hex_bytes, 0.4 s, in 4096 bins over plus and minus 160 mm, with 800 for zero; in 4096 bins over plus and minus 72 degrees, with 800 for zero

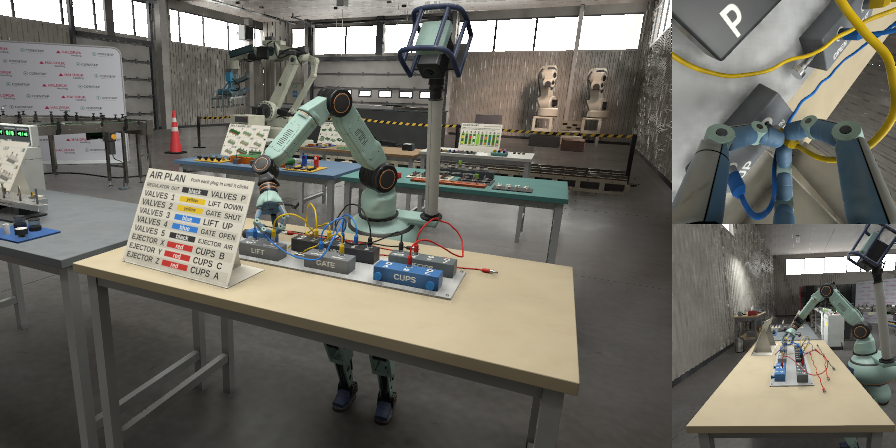R -185 426 1471, 19 74 -65, -11 -64 -76, 8, tips 0 -9 129, 13 1 133, -13 7 134. Base. Camera 510, 1 25 97, 100 -3 0

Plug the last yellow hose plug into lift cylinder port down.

7F37DD82F800800800FFF800800800800800800800800800800800800
